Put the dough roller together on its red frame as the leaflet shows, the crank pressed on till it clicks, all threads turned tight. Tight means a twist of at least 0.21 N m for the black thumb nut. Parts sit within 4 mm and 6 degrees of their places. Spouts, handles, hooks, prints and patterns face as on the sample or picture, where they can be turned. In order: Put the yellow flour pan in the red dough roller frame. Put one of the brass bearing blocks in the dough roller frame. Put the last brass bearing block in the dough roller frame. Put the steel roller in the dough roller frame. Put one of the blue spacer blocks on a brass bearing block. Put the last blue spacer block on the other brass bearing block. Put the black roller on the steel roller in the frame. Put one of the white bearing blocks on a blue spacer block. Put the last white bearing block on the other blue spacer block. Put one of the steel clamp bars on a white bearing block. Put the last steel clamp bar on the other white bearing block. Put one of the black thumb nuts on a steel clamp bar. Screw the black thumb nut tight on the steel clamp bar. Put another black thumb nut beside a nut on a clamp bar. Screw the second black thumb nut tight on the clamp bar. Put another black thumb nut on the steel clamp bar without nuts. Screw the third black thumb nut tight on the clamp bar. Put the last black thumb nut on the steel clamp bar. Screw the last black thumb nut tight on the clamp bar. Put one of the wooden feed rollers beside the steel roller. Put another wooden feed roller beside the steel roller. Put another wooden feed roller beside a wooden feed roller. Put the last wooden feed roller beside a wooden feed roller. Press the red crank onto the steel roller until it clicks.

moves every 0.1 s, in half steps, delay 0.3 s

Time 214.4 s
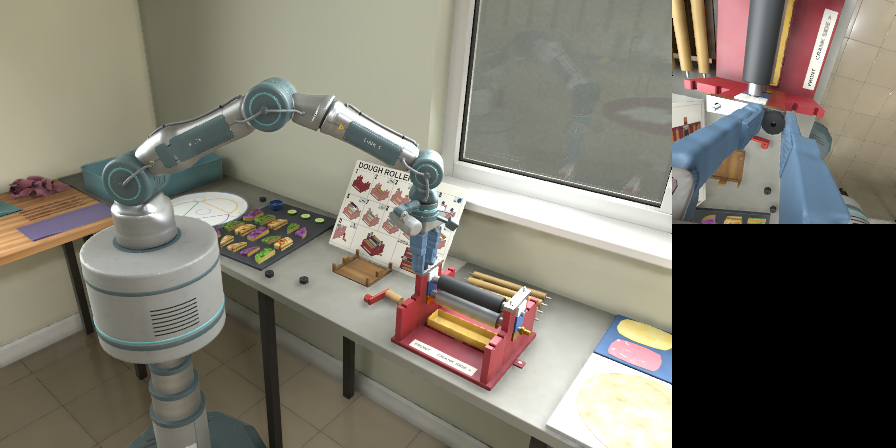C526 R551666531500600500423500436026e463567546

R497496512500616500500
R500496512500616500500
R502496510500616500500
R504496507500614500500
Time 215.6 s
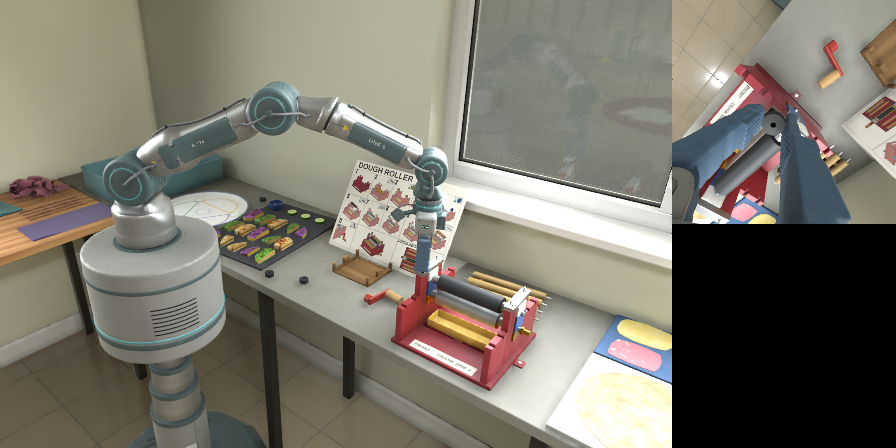C526 R555666537500600501532499595025e465570548

R502496487497614501500
R497496486499616502500
R494496485500616502500
R491496486498614502500
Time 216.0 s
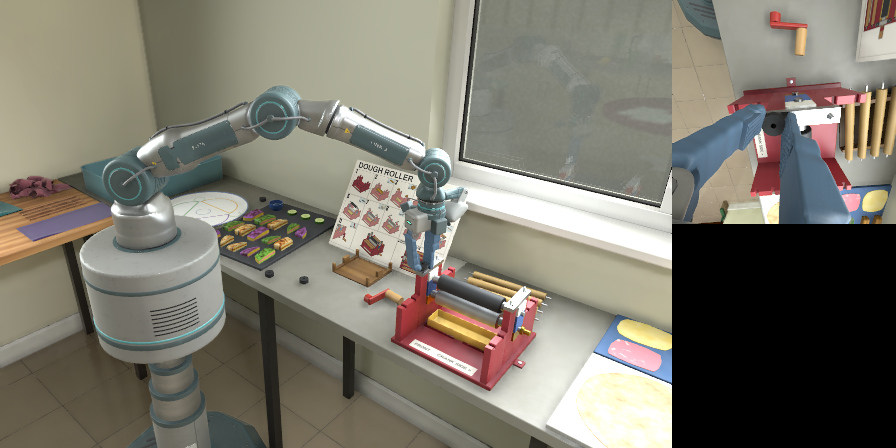C526 R557666535501600501593499537025e466573547

R488496487499614502500
R485496490499614503500
R482496492500612503500
R482496494500598503500
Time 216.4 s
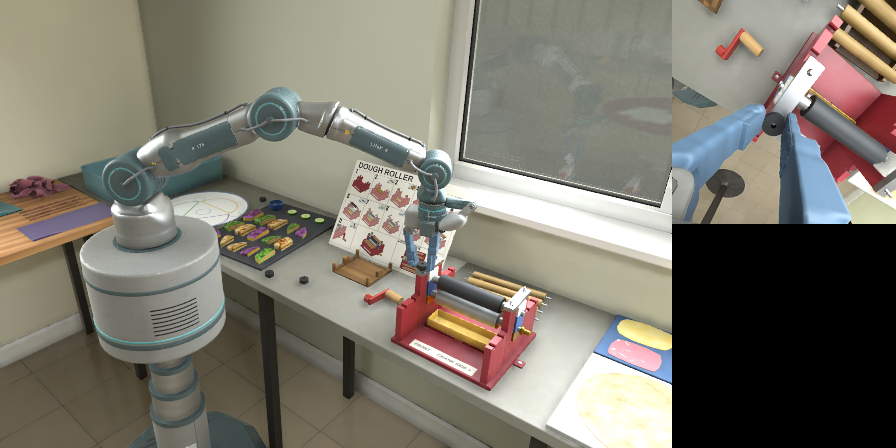C526 R557666532501600501588499453025e466573546

R484496497501578503500
R488496499501544502500
R490496501502514502500
R492496499502502502500
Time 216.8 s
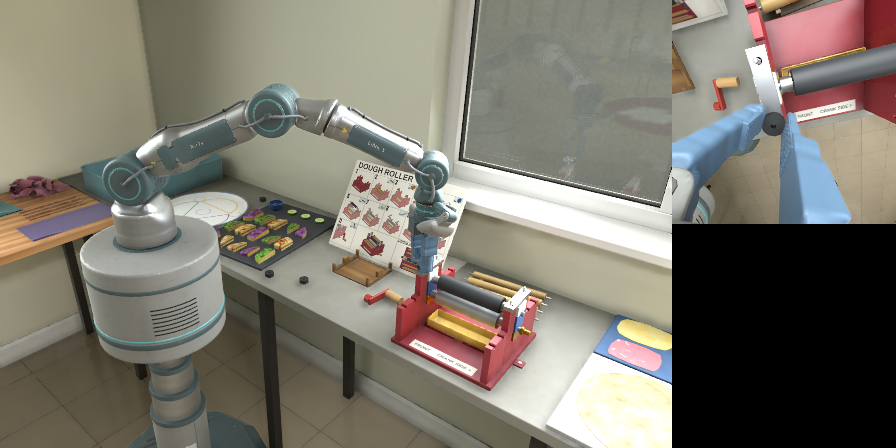C526 R555666531502600500526499403025e464571545

hold
R492496500502498502510
R492496500502498502509
hold
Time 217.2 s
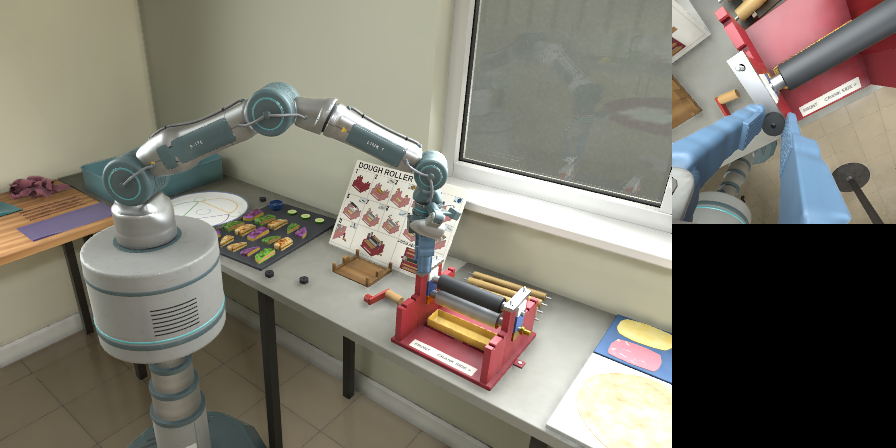C526 R555666530501600500506500400025e464570545

hold
R498498502500494500500
R504498500500468500500
R506496498500438500500
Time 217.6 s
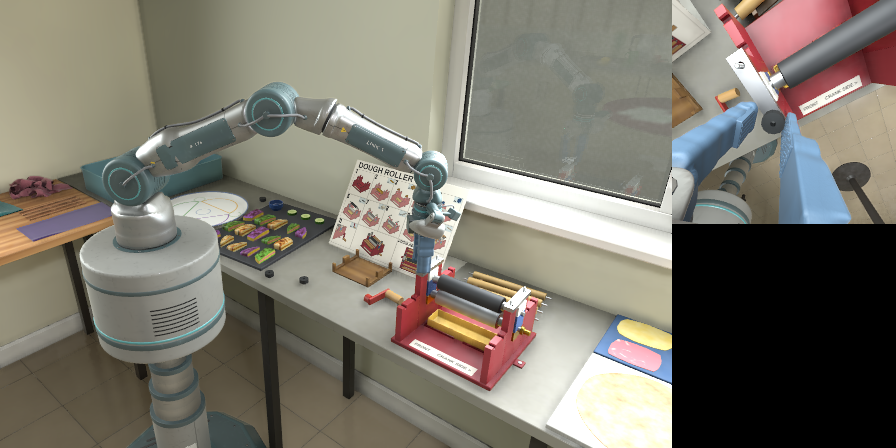C526 R554666530501600500506500400034e464570545

R508498499500414500500
R509498505500396500500
R510496512500390500500
R507496516501388498500
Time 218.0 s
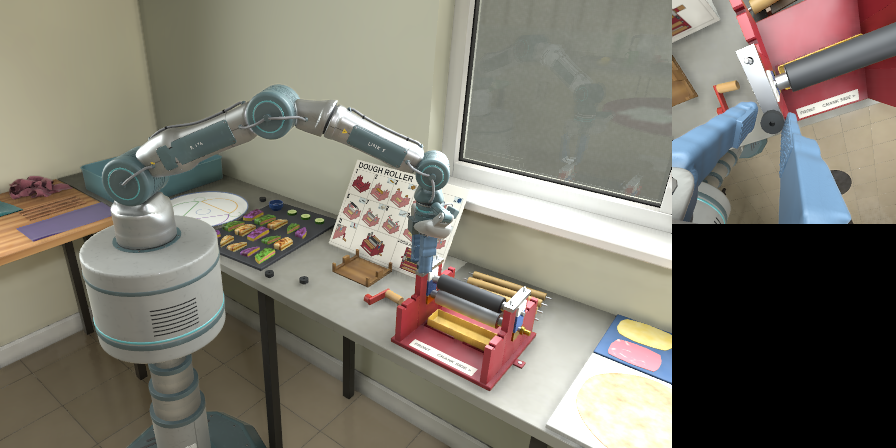C526 R555666530500600500529500404034e465572545

R503498516502388499500
R499496516500388500500
R496496516500390498500
R495496516500390498500
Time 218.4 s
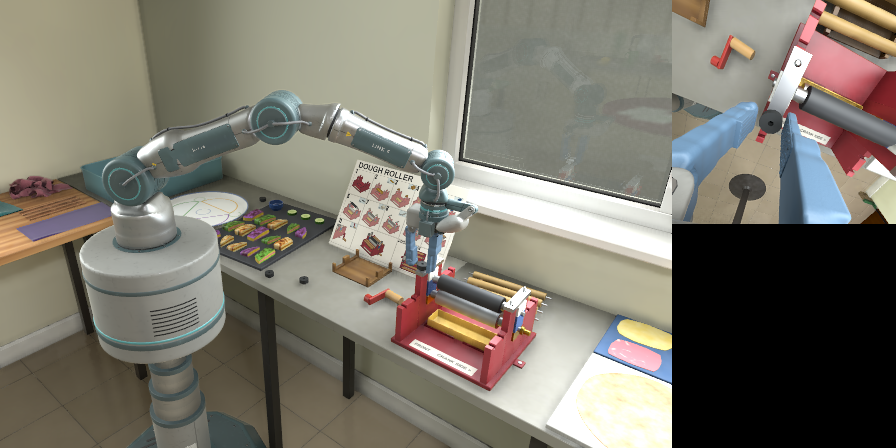C526 R558666532500600500589500455034e467575546

R489496514500388500500
R488498515500388500500
R485498512500390500500
R483496508500390500500
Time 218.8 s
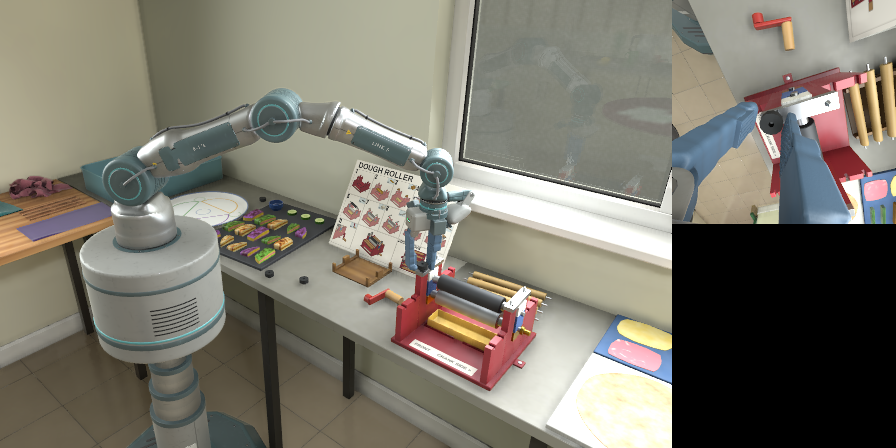C526 R558666535501600500593499536034e466574547

R483496506500388500500
R482496502502388499500
R480496499502388500500
R482496495500392500500
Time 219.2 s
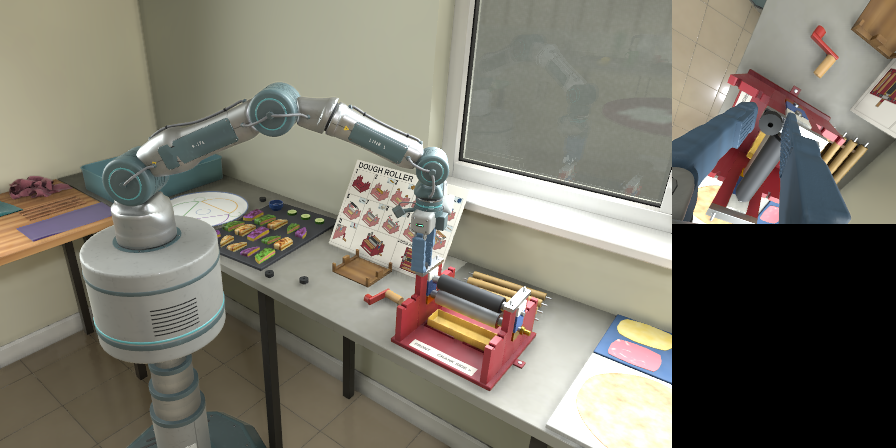C526 R555666537500600500535500594034e465571549

R488496492500404500500
R491496491500424500481
R492498494500456500500
R496498499
